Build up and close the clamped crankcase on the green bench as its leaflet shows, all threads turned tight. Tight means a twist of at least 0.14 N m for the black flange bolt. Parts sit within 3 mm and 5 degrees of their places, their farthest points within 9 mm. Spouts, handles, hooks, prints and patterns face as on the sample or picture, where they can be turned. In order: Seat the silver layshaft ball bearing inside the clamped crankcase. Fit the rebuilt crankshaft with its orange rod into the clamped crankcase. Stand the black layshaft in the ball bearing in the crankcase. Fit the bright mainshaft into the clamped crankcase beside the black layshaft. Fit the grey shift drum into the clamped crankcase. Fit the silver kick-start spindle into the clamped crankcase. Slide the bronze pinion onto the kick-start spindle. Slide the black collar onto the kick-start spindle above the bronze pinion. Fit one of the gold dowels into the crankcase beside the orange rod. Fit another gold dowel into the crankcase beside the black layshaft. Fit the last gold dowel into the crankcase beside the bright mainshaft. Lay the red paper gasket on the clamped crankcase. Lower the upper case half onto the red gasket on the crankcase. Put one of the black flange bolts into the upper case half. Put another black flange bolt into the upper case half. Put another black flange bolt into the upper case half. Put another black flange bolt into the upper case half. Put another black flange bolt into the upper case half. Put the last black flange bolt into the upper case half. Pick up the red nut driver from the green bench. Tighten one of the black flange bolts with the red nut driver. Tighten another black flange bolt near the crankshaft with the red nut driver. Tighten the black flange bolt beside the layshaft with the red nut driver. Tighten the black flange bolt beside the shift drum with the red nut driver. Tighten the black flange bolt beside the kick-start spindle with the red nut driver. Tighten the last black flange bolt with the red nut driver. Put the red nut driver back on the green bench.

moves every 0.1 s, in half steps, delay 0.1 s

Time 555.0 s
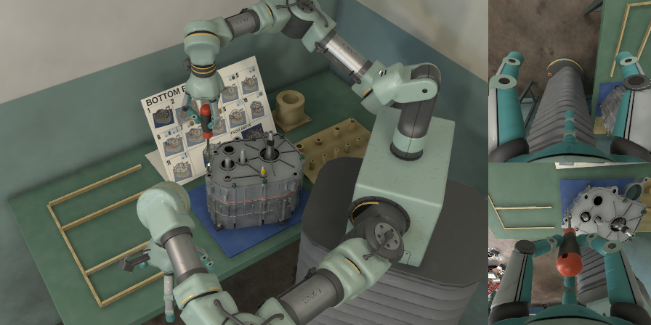C545 R474731525500600500600500498027t500480646i518510646m481512646e533678564 L463745413500600500414500552142t500582646i571459647m429459647e498703354

R504496501500578500500t500510496i488494495m513492494
R504498501499578502500t500509496
R504498501499578502500i491495496e491514501
R504498501500578500500
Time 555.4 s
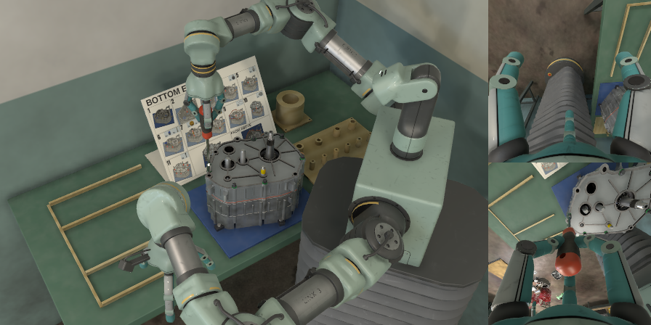C545 R474731525500600500591500458020t500482645i514508644m483510645e533679564 L463745412500600500414500552142t500582646i571459647m429459647e498703354

R504498501500578500500
R502498501500576500500
R502498501500576500500
R504498501500578500500m512490493
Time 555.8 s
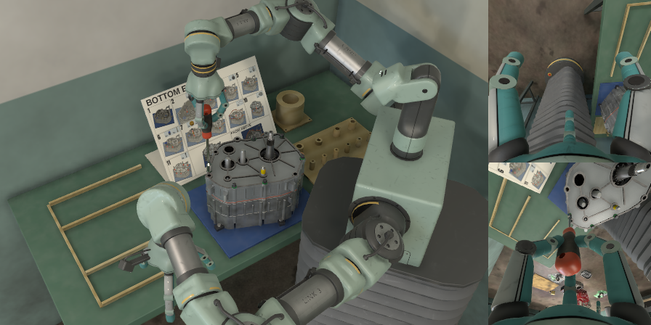C545 R474730525500600500562500421023t500481646i516508645m483512646e532680564 L463746412500600500414500552142t500582646i571459647m429459647e498703354

R504498501500578500500
R504498501500578500500
R504498501500574500500t500512495i488496495m512488493
R504498501500554500500
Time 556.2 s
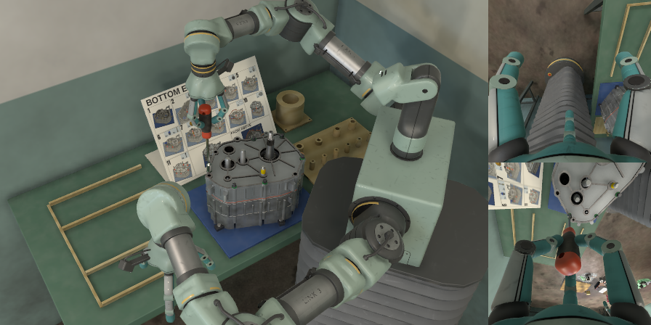C545 R474730525500600500529500404025t500480646i517508645m482513646e532681565 L463745412500600500414500552142t500582646i571459647m429459647e498703354

R504498501499532502500m511486493
hold
hold
R504498501500502500500i487497495m510485493
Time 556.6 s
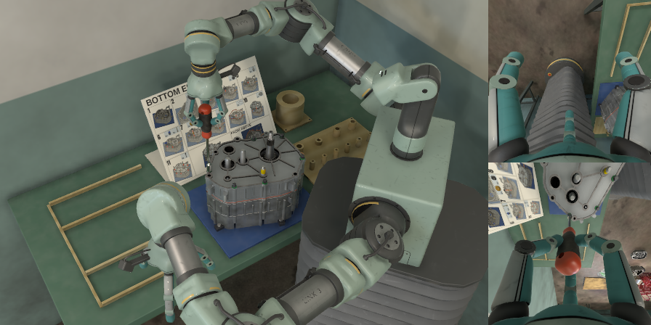C545 R474730525500600500506500400025t500480646i517508645m482513646e532681565 L463745412500600500414500552142t500582646i571459647m429459647e498703354

hold
hold
Ri487498495m510485493
R502498501500504500500t500515493i484496493m513483491
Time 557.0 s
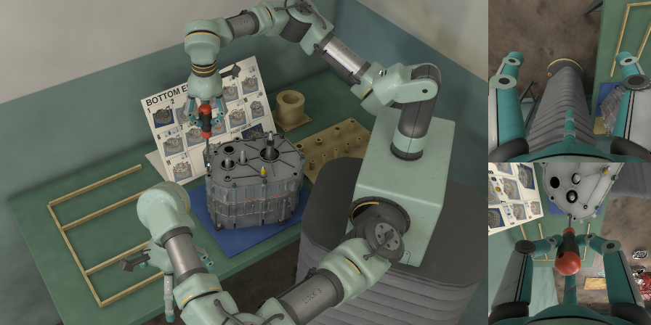C545 R474730525500600500506500400025t500480646i517508645m482513646e532681565 L463745412500600500414500552142t500582646i571459647m429459647e498703354

R502498501500524500500t500518491i480494490m517481488
R502498501500546500500t500519491i480493489m518480487
R504498501500564500500
R504498501499572502500
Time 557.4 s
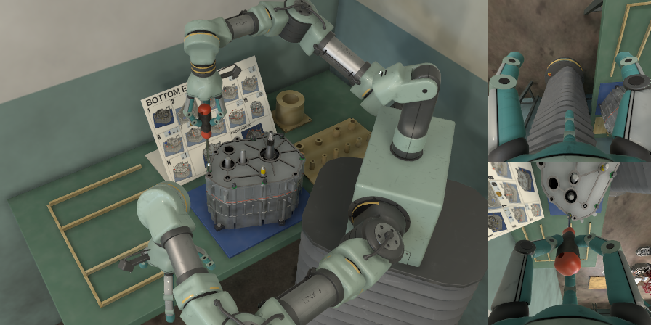C545 R474730525500600500497500400024t500480646i516508645m481512646e532682565 L463745412500600500414500552142t500582646i571459647m429459647e498703354

R504498501499576502500
R504498501499576502500
R504498501500578500500
R504498501500574500500i480495490m517479487
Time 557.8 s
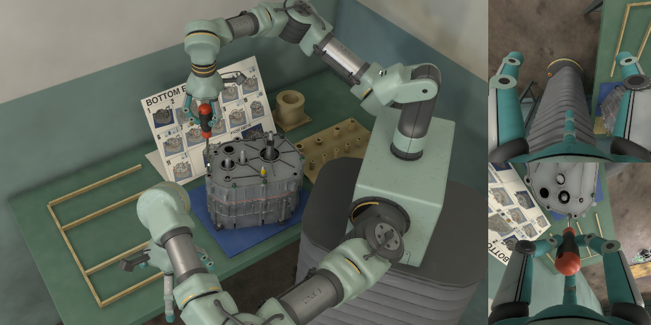C545 R474730525500600500455500411024t500480646i516507645m482513646e531683565 L463745412500600500414500552142t500582646i571459647m429459647e498703354

R504498501500562500500
R502496501500548500500t500519490i479497490m516477486
R504498501500494500500
Ri478498490m514476487
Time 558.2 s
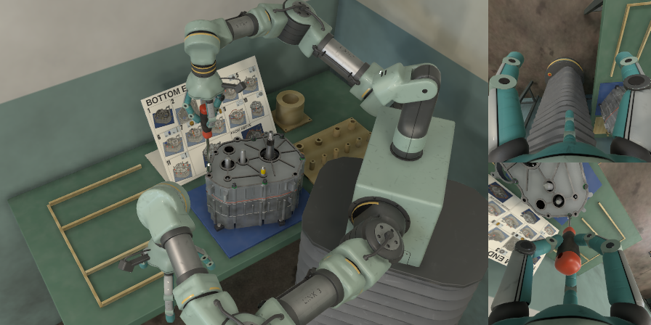C545 R474730525500600500429500429024t500480646i517506645m483513646e531683565 L463746412500600500414500552142t500582646i571459647m429459647e498703354

hold
hold
hold
Rt500515493i485498493m515484490
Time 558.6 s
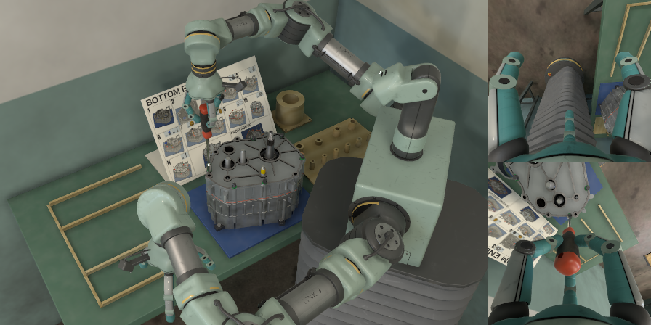C545 R474730525500600500437500422024t500480646i516508645m482512646e531683565 L463745412500600500414500552142t500582646i571459647m429459647e498703354

Rt500505498i495499498m504494498
Rt500499500i501500500m499500500
Rt500498500i501501500m498500500
Rt500497500i502502500m497501500
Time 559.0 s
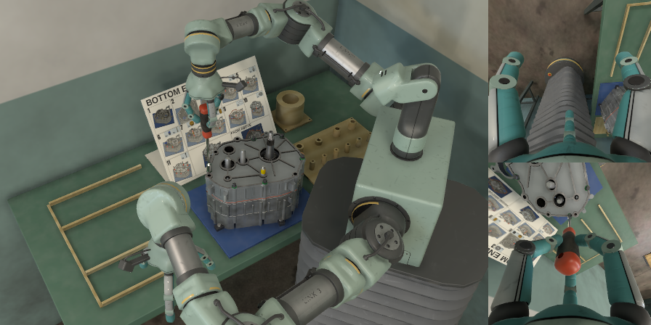C545 R474730525500600500438500422027t500479647i517508645m481514646e531683565 L463745412500600500414500552142t500582646i571459647m429459647e498703354

Rt500497500i502502500m497501500
hold
Rt500498500i503502501m499500500
R504498501500494500500i503503501m499499500
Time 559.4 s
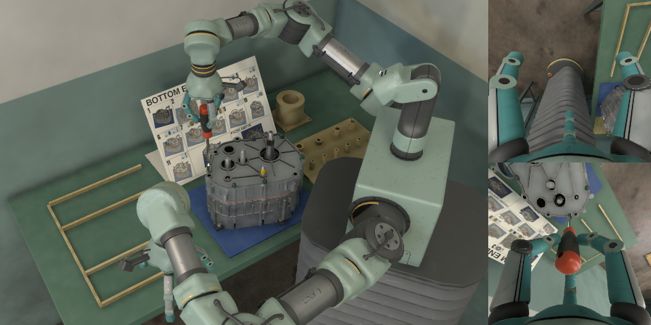C545 R474730525500600500437500422033t500475647i520510645m478515646e531683565 L463746413500600500414500552142t500582646i571459647m429459647e498703354

R504498501500474500500t500499500
R504498501500450500500t500499500
R504498501500430500500i501501500
R504498501500424500500
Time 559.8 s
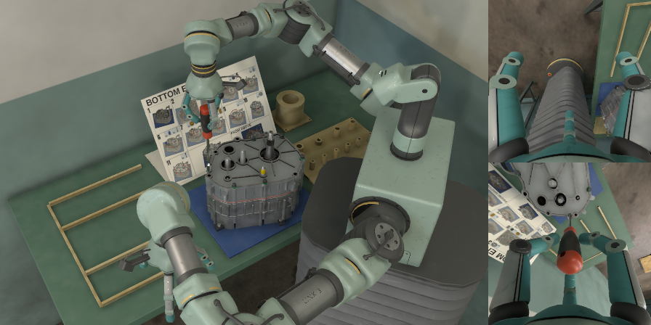C545 R474731525500600500446500416036t500474647i522512646m477514646e531683565 L463745412500600500414500552142t500582646i571459647m429459647e498703354

R503500503500442500500
hold
hold
Rt500504500i497499500m502498500
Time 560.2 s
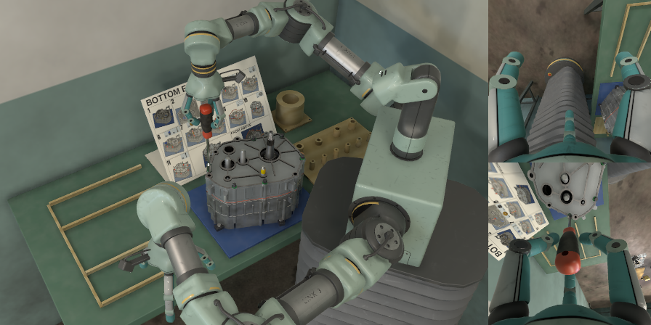C545 R474731525500600500476500403037t500473647i523513646m477514646e532682565 L463745412500600500414500552142t500582646i571459647m429459647e498703354

Rt500505500m503497500
Rt500505500i497498500
Rt500505500i497498500m504498500
Rt500500499i501500500m501500500
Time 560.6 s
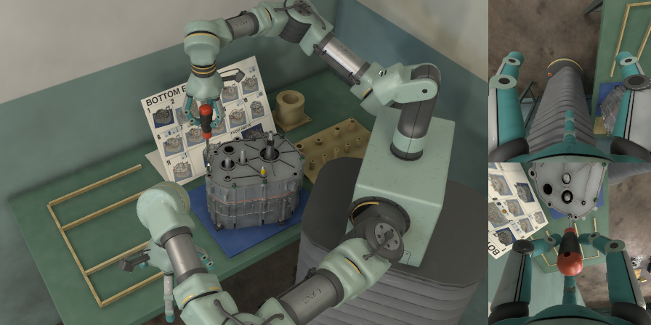C545 R474731525500600500478500402030t500478647i520512646m480512647e532682565 L463745412500600500414500552142t500582646i571459647m429459647e498703354

Rt500504498i495497498m505497498
Rt500508496i490494495m509494495
Rt500512495i486492493m513492493
Rt500511496i487493494
hold
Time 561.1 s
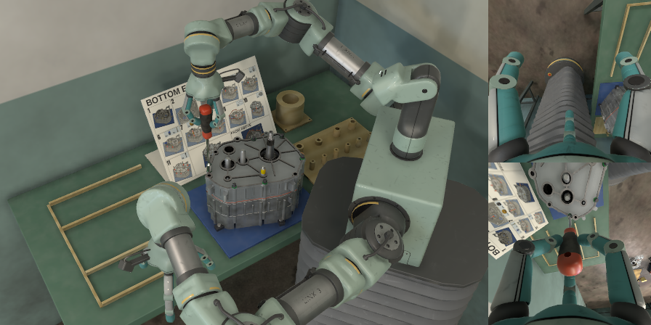C545 R474731525500600500478500402027t500480646i519511646m481511646e532682565 L463746413500600500414500552142t500582646i571459647m429459647e498703354

hold
R504486499
R504474499499496502500
R505466498499482502500
R508462496499462502500
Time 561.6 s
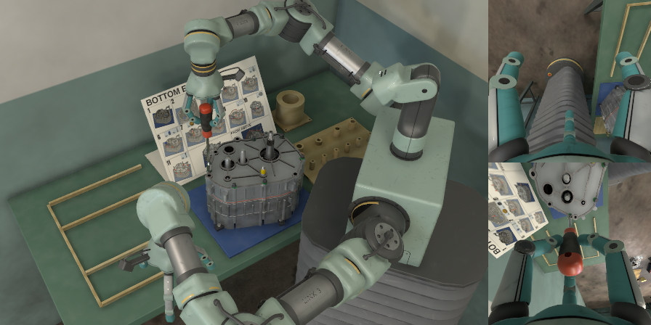C545 R474728525500600500480500402025t500481646i518511645m482510645e532680564 L463746413500600500414500552142t500582646i571459647m429459647e498703354

R513466494500428500500
R519470490500396500500
R522478487501372498500
R523482485500360500500
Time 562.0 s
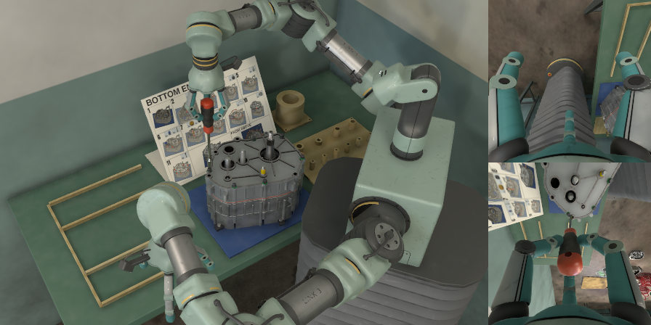C545 R476724524500600500517500402027t500480646i519511646m481511645e533677563 L463745412500600500414500552142t500582646i571459647m429459647e498703354

R525486484500354500500
R525488484500352500500
R528490482500352500500
R526492482500352500500
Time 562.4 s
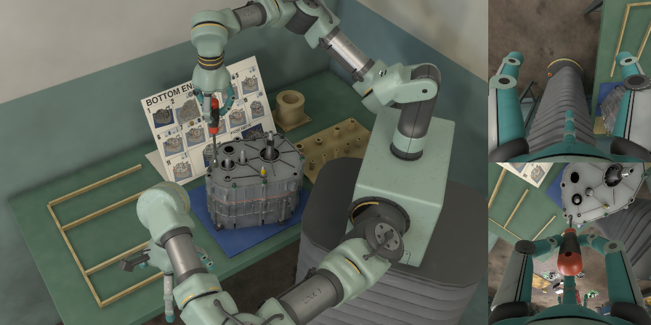C545 R479722521500600500587500450027t500480646i519511646m481511645e536674563 L463745412500600500414500552142t500582646i571459647m429459647e498703354

R526494480500350500500m514494495
R526494482500350500500
R528494481500350500500
R526496482500352500500
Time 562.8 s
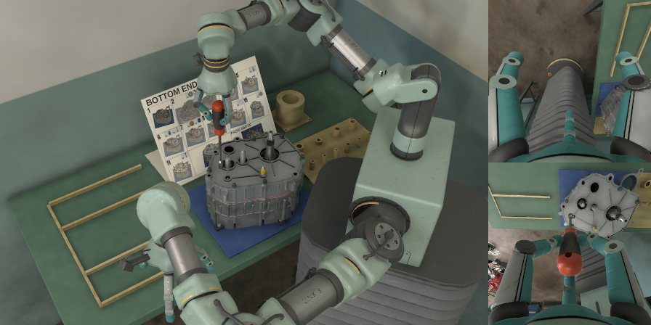C545 R483722518500600500598500518027t500480646i519511646m481511646e537672563 L463746412500600500414500552142t500582646i571459647m429459647e498703354

R526496480500352500500
R526498480500352500500
R526498480500350500500
R524500481500350500500
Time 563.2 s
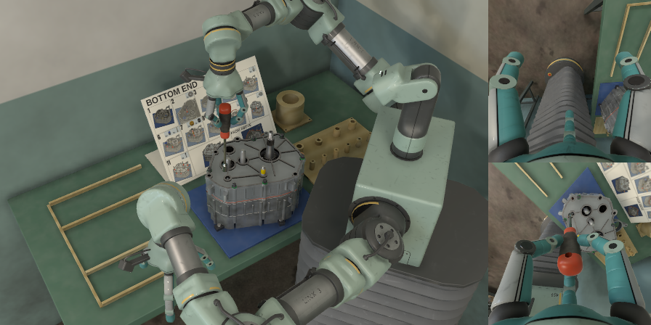C545 R486722514500600500556500583027t500480646i519511646m481511646e538671562 L463745413500600500414500552142t500582646i571459647m429459647e498703354

R524504481500352500500
R524506481500352500500
R524510481500358500500
R521512482500370500500
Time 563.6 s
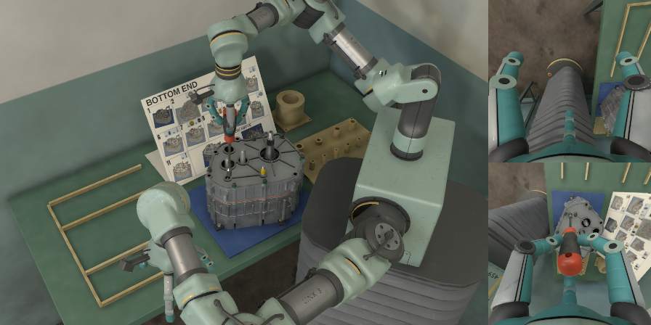C545 R489723511500600500479500598027t500480646i519511646m481511646e538670562 L463745412500600500414500552142t500582646i571459647m429459647e498703354

R517516487500402500500
R513518492500436500500
R508516496500466500500
R504510499500484500500
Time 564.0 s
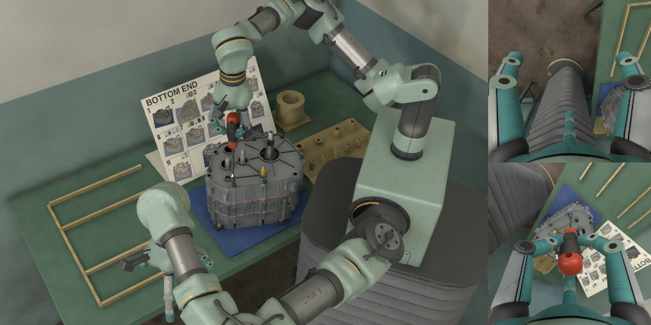C545 R492726509500600500434500575027t500480646i519511646m481511646e538671563 L463745412500600500414500552142t500582646i571459647m429459647e498703354

hold
hold
hold
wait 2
R506498502m515494493
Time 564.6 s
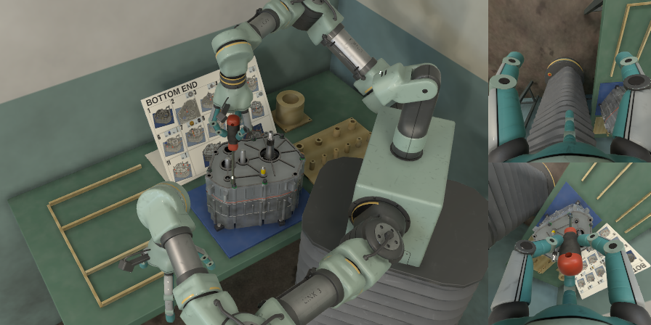C545 R492727509500600500430500572027t500480646i519511646m481511646e537671563 L463745412500600500414500552142t500582646i571459647m429459647e498703354

R508500503
R509500503
R509502503
R508500503500498500500
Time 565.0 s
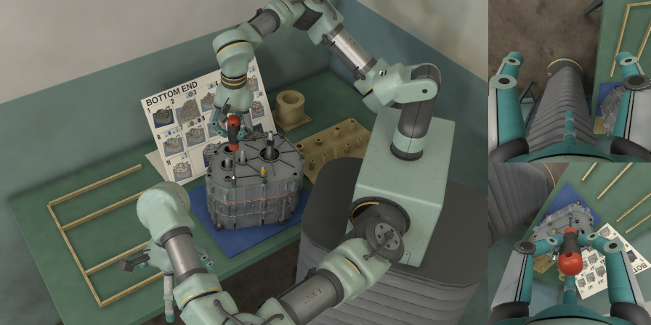C545 R492727509500600500430500572027t500480646i519511646m481512646e538672563 L463745412500600500414500552142t500582646i571459647m429459647e498703354

hold
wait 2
R502498501
hold
R503500499
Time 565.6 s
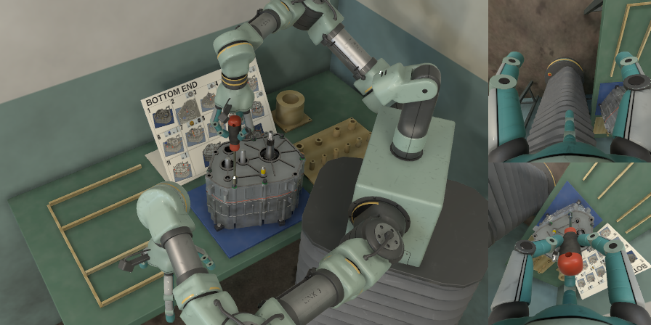C545 R493728509500600500430500571027t500480646i519511646m481512646e538672564 L463746412500600500414500552142t500582646i571459647m429459647e498703354

hold
hold
Rt500509496i486494494m514493493
hold
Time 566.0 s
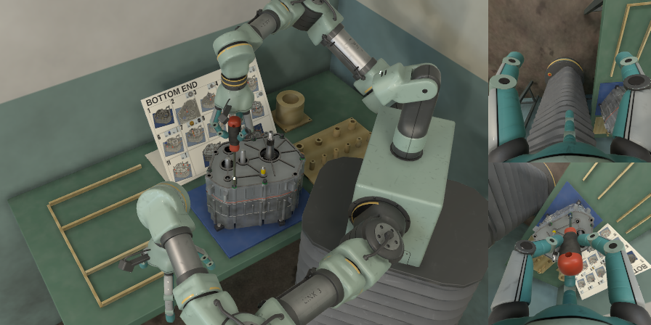C545 R492728509500600500430500571027t500480646i519511646m481512646e537672564 L463746412500600500414500552142t500582646i571459647m429459647e498703354

hold
R502496501
hold
hold
R502498501
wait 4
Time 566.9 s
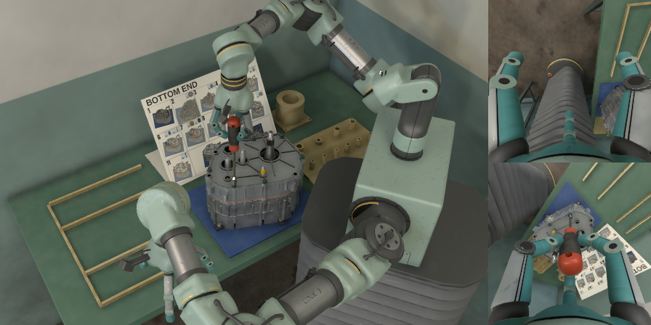C545 R492728509500600500430500571027t500480646i519512646m481511646e537672563 L463745412500600500414500552142t500582646i571459647m429459647e498703354

hold
R502498501
hold
R502500501
R504502501
R504502501
R504502501
R504504501
hold
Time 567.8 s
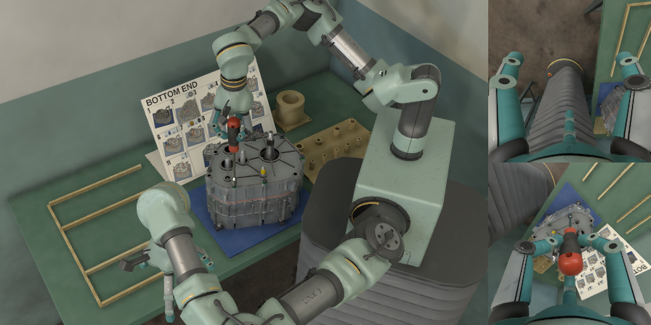C545 R492729509500600500430500571027t500480646i519512646m481511646e537672563 L463745412500600500414500552142t500582646i571459647m429459647e498703354

R504506501
hold
R504498501
hold
hold
R502498501
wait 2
R504498501500508500500
R504498501499516502500
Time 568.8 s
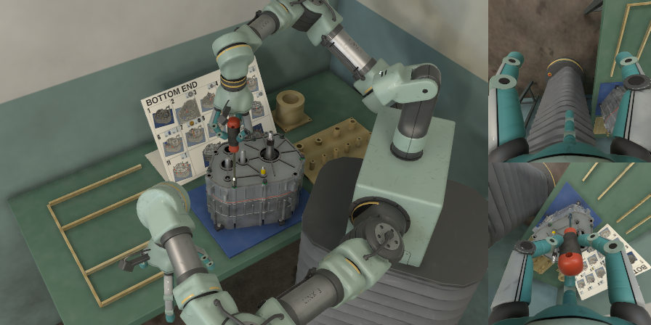C545 R492728509500600500430500571027t500480646i519512646m481511646e537672563 L463745412500600500414500552142t500582646i571459647m429459647e498703354

R504500501499524502500
R504500501499526502500
R504500501500508500500
R504500501500486500500
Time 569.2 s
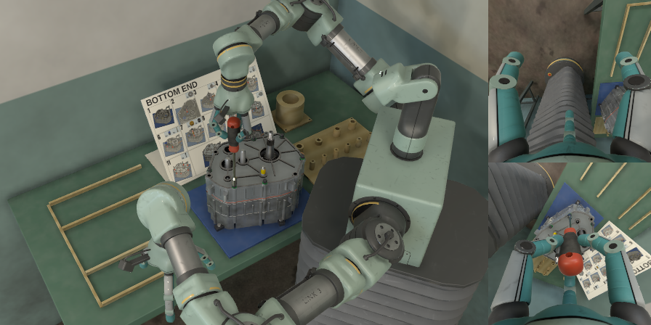C545 R492728509500600500438500579027t500480646i519512646m481511646e537672564 L463745412500600500414500552142t500582646i571459647m429459647e498703354

R504500501500464500500
R501500503500456500500
R503500503500476500500
R503500503500502500500
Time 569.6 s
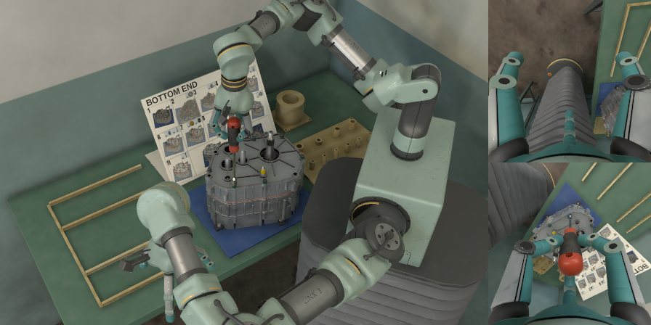C545 R492729509500600500428500570027t500480646i519512646m481511646e537672564 L463745412500600500414500552142t500582646i571459647m429459647e498703354

R504498501500514500500
hold
hold
hold
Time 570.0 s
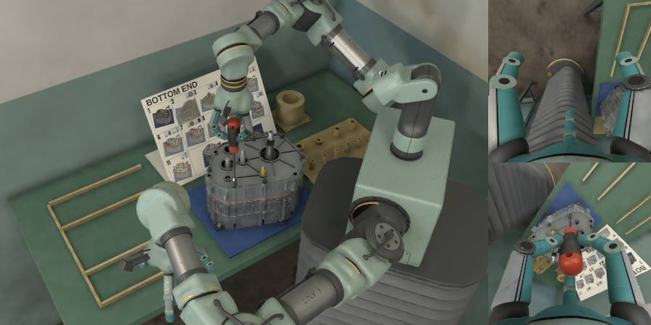C545 R492729509500600500429500571027t500480646i519512646m481511646e537673564 L463746413500600500414500552142t500582646i571459647m429459647e498703354

hold
R504498501
R504502501
hold
hold
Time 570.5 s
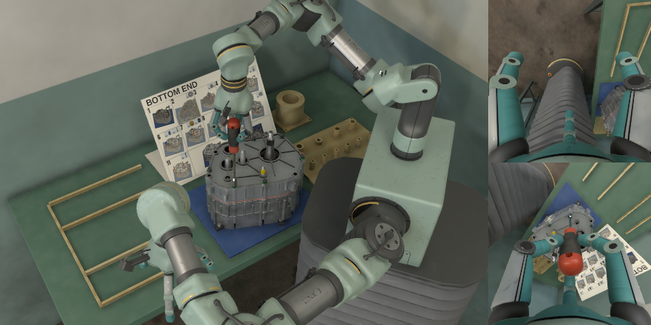C545 R492729509500600500430500571027t500480646i519512646m481511646e537673564 L463745412500600500414500552142t500582646i571459647m429459647e498703354

hold
hold
R502498501500550500500
R502498501500600500500
R502498501500640500500
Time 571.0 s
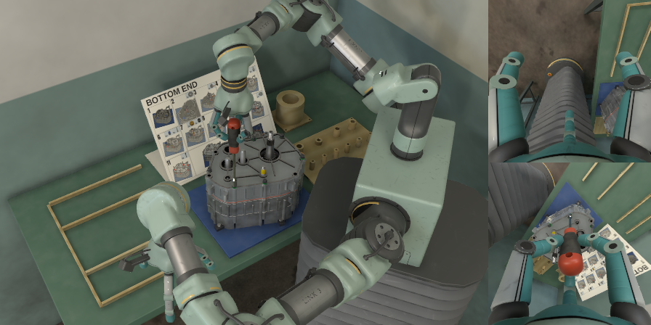C545 R492729509500600500433500574027t500480646i519512646m481511646e537673564 L463745412500600500414500552142t500582646i571459647m429459647e498703354

R503498503500656500500t500508497m515494494
R503498503499662502500
R503498503499664502500
R504498501499666502500
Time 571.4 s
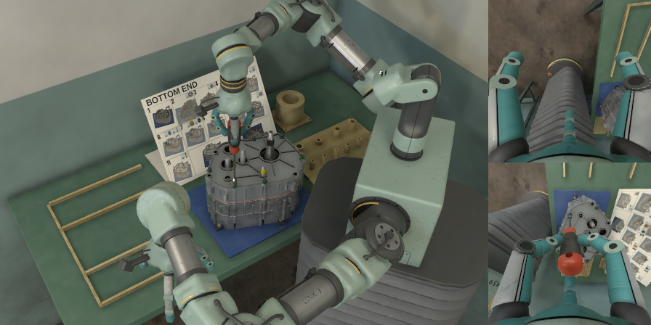C545 R492729509500600500515500599027t500480646i519512646m481512646e536674564 L463746412500600500414500552142t500582646i571459647m429459647e498703354

R504498501500666500500
R504498501500666500500
R504498501500666500500
R502498501499666502500
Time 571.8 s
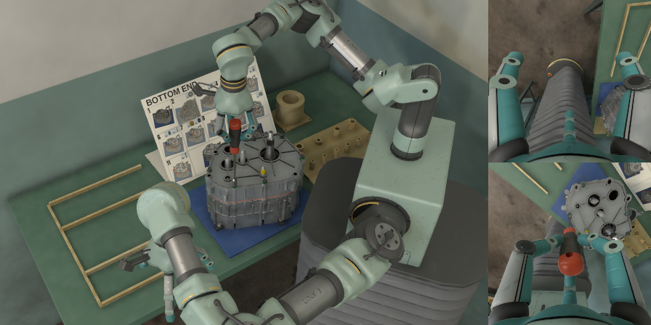C545 R492729509500600500580500560027t500480646i519512646m481512646e536674564 L463745413500600500414500552142t500582646i571459647m429459647e498703354

R504498501499666502500
R504498501500666500500
R504498501500666500500
R504498501500666500500
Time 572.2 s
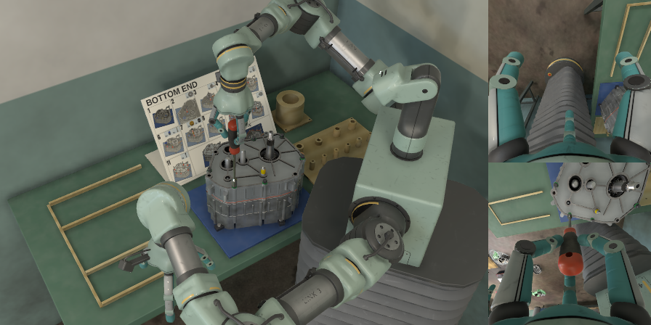C545 R492730509500600500597500476027t500480646i519512646m481512646e536675565 L463745412500600500414500552142t500582646i571459647m429459647e498703354

R502498501500666500500
R504498501500664500500
R504498501500664500500
R504498501499664502500
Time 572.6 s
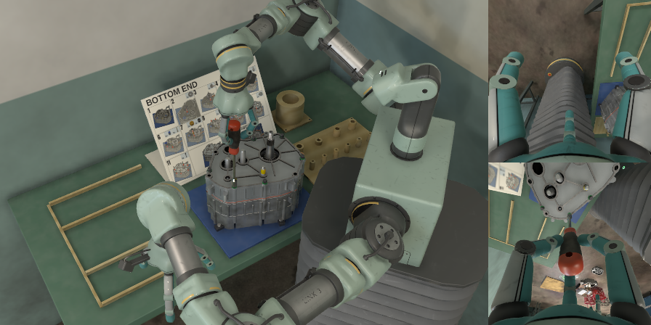C545 R492730509500600500533500406027t500480646i519512646m481512646e535677565 L463745412500600500414500552142t500582646i571459647m429459647e498703354

R504498501499666502500
R504498501499666502500
R504498501500658500500t500506498i489496496m511495495
R504498501500616500500t500502499i496499498m504498498
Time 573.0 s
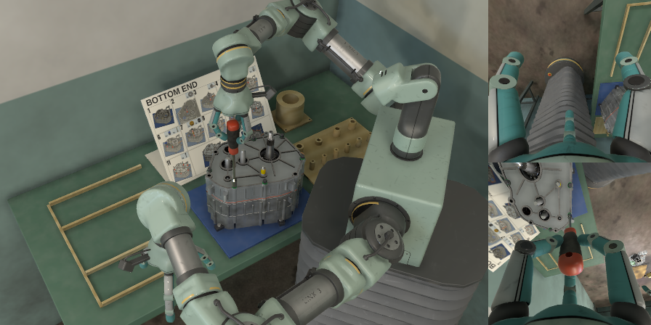C545 R492730509500600500457500410027t500480646i519512646m481512646e534679565 L463745412500600500414500552142t500582646i571459647m429459647e498703354

R502498501500570500500t500499500i501500500m499500500
Rt500498500i502501500m498501500
Rt500497500i503502500m498502500
Rt500497500m498501500
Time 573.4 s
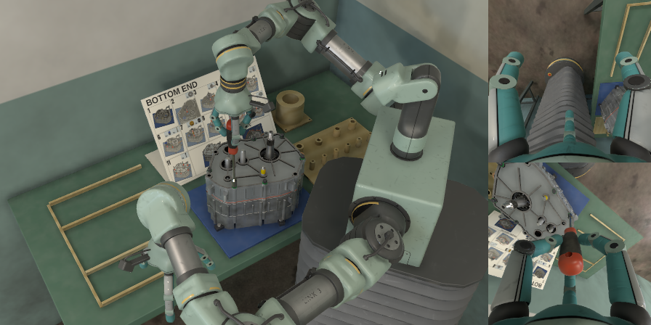C545 R492730509500600501419501442031t500478647i521512646m479512646e533680565 L463745412500600500414500552142t500582646i571459647m429459647e498703354

Rt500497500
Rt500497500i500500501
R504498501500490500500m499500500
R504498501500450500500
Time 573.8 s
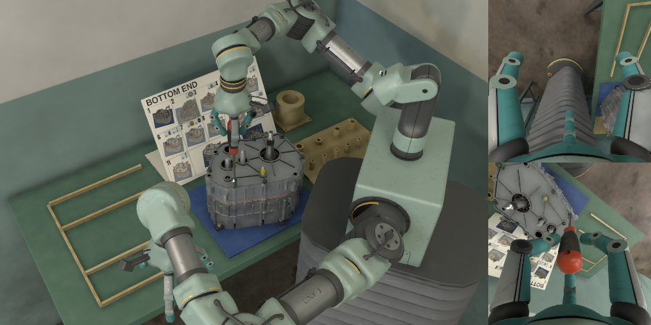C545 R492730509500600501418501443036t500475647i523514646m478513646e533680565 L463745412500600500414500552142t500582646i571459647m429459647e498703354

R504498501500402500500i501500500
R504498501500362500500
R504498501500344500500
R504498501500336500500
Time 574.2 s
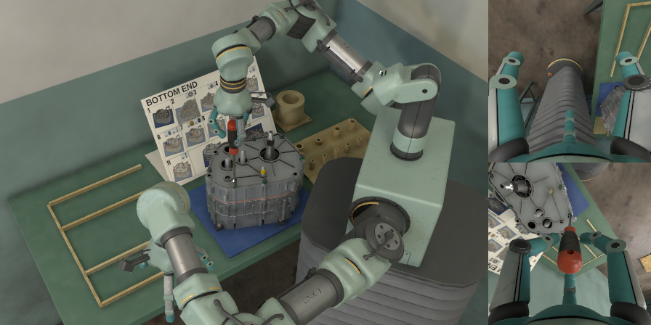C545 R492730509500600501446501416038t500473647i523514647m477513646e534679565 L463745412500600500414500552142t500582646i571459647m429459647e498703354

R504498501500334500500
R504498501500332500500
R504496501500332500500
R504498501500332500500
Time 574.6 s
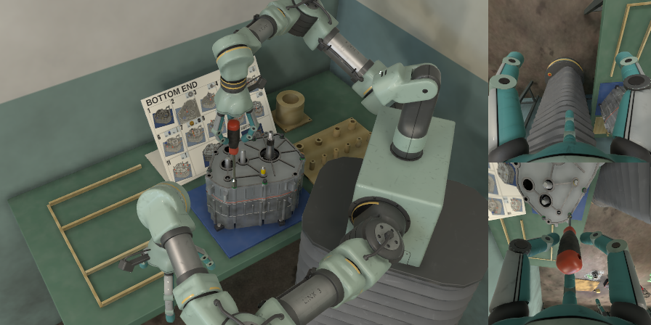C545 R492730509500600500531500405038t500473647i524514647m477514646e535677565 L463745412500600500414500552142t500582646i571459647m429459647e498703354

R504498501500332500500
R504498501500334500500
R504498501500334500500
R504498501500332500500
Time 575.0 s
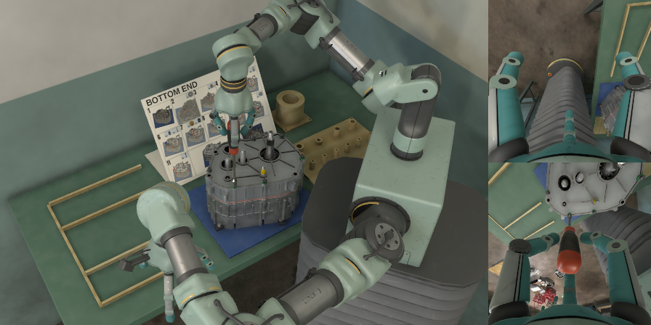C545 R492730509500600500594500465038t500473647i524514647m477514646e536675565 L463745412500600500414500552142t500582646i571459647m429459647e498703354

R502498501500332500500
R502498501500332500500
R502498501500332500500
R504498501500332500500
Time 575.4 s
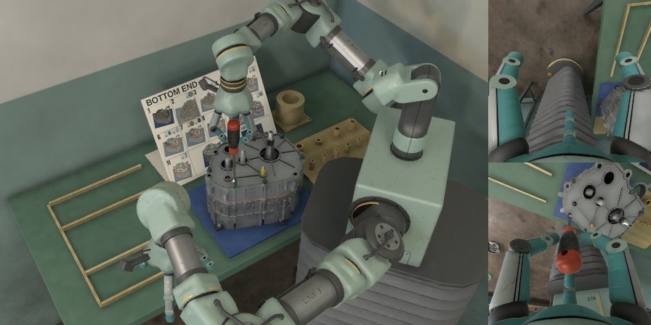C545 R492730509500600500586500551038t500473647i524514647m477513646e536674564 L463745412500600500414500552142t500582646i571459647m429459647e498703354

R504498501500332500500
R504498501500334500500
R504498501500334500500
R504498501500332500500
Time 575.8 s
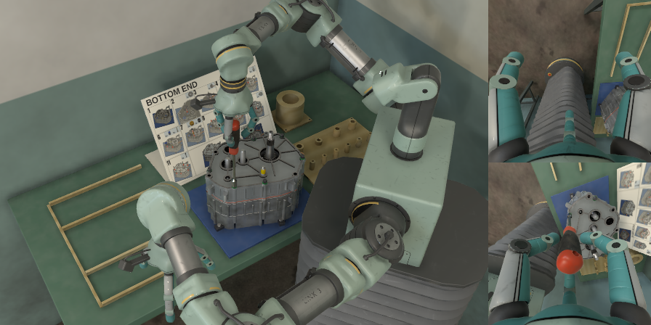C545 R492730509500600500513500599038t500473647i524514647m477514646e537673564 L463745412500600500414500552142t500582646i571459647m429459647e498703354

R504496501500332500500
R504496501500332500500
R504498501500332500500
R504498501500332500500
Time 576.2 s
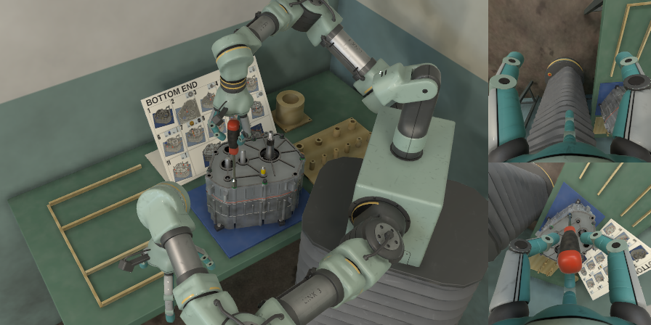C545 R492730509500600500423500564038t500473647i524514647m477514646e537672563 L463745412500600500414500552142t500582646i571459647m429459647e498703354

R504498501500342500500t500504500i496497500m503498500
R504498501500382500500t500505500i495497500m504498500
Rt500505500i495497500m504498500
Rt500504500i495498499m504498500
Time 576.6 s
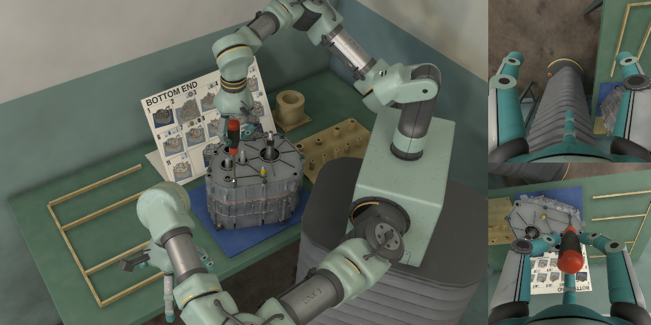C545 R492730509500600500400500492031t500477647i521512647m479512647e537672563 L463745412500600500414500552142t500582646i571459647m429459647e498703354

Rt500502499i496498498m503498499
Rt500506497i491495496m508495496
Rt500510495i487492493m513492493
Ri486492493m514493493
